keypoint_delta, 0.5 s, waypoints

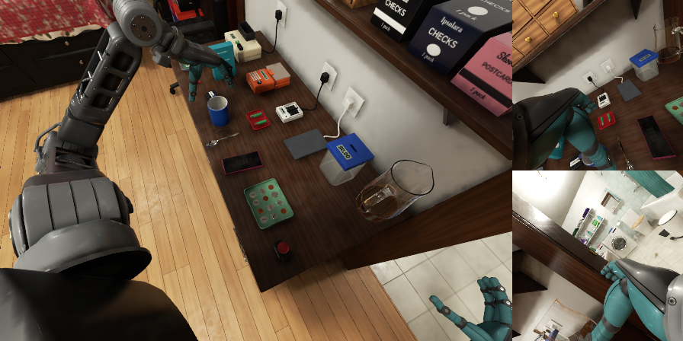R 449 532 8, -24 1 97, 97 -1 24, 96, tips 15 -25 116, 21 118 116, 4 119 118, -13 120 114. L -123 402 486, 0 100 0, -85 0 -53, 96, tips 15 12 123, 21 -106 124, 4 -106 125, -13 -107 122. Base. Camera 679, 0 87 50, 100 0 0

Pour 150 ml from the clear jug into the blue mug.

R500500499t500500500i500499501m500500500r500501500 L500500499500501501500501500 B512582520
